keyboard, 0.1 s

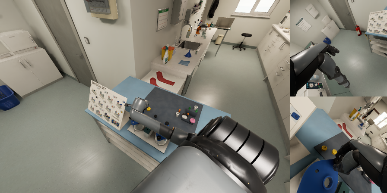R -19 658 507, 1 100 1, 29 -1 96, 24, tips 16 25 123, 25 67 124, 6 65 124, -13 42 57. L -577 224 -126, 0 100 0, 62 0 -79, 96, tips 17 13 122, 29 -106 123, 6 -107 125, -18 -107 121. Base. Head -38 45. Camera 825, 0 71 71, 100 0 0

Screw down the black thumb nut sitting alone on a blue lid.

R> q11 z6 thumb 0 -1 0 index 0 1 0 middle 0 1 0
